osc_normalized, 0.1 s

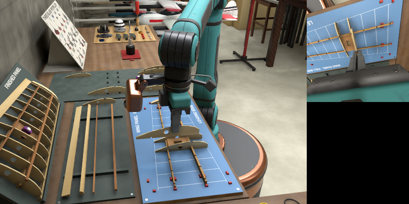R 353 527 93, 0 -1 -100, 4 100 -1, 2. Camera 536 1162 538, -16 -86 -49, -98 19 0

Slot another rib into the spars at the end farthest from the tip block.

[-0.038, 0.141, 0.000, 0.000, 0.000, 0.000, 0.99]
